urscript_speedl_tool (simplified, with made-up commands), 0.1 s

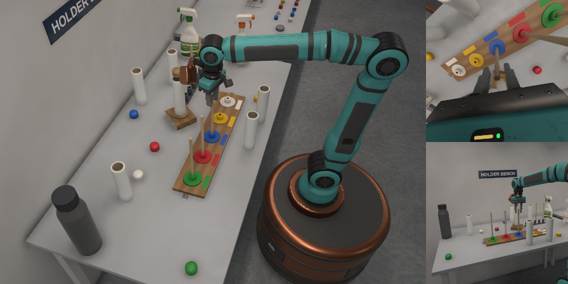R 5 925 1047, 0 100 0, -57 0 -82, 31. Base. Camera 1145, 1 74 67, 100 -1 0

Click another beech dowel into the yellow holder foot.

speedl(in_tool([-0.028, -0.018, -0.169, 0.00, 0.00, 0.00]), a=5)
rq_move(183)
set_base([0.000, 0.000, 0.00])
